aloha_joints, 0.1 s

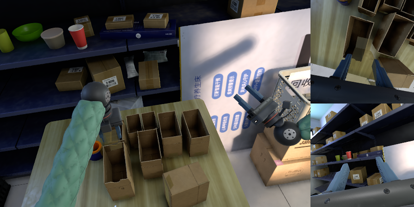R joints 100 11 -114 112 -38 -66 128, 698 302 396, 61 71 36, 75 -66 3, 62. L joints 117 101 -101 105 89 -106 -154, 499 788 332, 0 -1 -100, 38 -93 1, 48. Torso joints 647. Camera 25 492 979, 70 17 -69, 15 -99 -9
[2.047, 1.771, -1.764, 1.835, 1.556, -1.851, -2.684, 0.43, 1.751, 0.184, -1.984, 1.960, -0.656, -1.161, 2.240, 0.56, 0.647]

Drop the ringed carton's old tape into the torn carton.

[2.036, 1.808, -1.802, 1.829, 1.519, -1.806, -2.771, 0.34, 1.736, 0.174, -1.973, 1.961, -0.660, -1.225, 2.209, 0.56, 0.648]
